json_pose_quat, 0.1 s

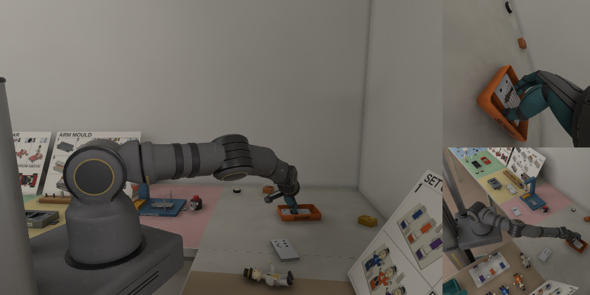R 685 -198 19, 25 -30 -92, 89 44 9, 44, tips 13 11 104, 19 69 106, 3 67 105. Base. Camera -289 -464 443, 85 49 -19, 49 -87 -2
{"arm": {"position": [0.685, -0.198, 0.019], "rotation": [0.187, 0.524, 0.829, -0.061], "gripper": 0.044, "thumb": [0.013, 0.011, 0.104], "index": [0.019, 0.069, 0.106], "middle": [0.003, 0.067, 0.105]}, "base": [0.000, 0.000, 0.000]}

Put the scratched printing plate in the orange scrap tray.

{"arm": {"gripper": 0.047, "thumb": [0.013, 0.009, 0.104], "index": [0.018, 0.069, 0.106], "middle": [0.003, 0.070, 0.105]}}
